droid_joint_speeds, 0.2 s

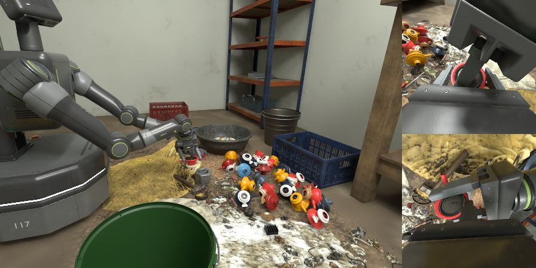R joints 41 -9 64 11 -81 26, 660 -11 173, 30 34 -89, 13 91 39, 0. L joints 50 -2 26 74 -70 84, 648 -51 163, 7 -91 -40, -99 -10 5, 76. Torso joints 61. Camera 399 -1022 625, 28 91 -31, 96 -29 1

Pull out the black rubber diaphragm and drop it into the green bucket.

[0.03, 0.00, -0.03, -0.04, -0.03, 0.00, 1.00, 0.00, 0.00, 0.00, 0.00, 0.00, 0.00, 0.40, 0.000]
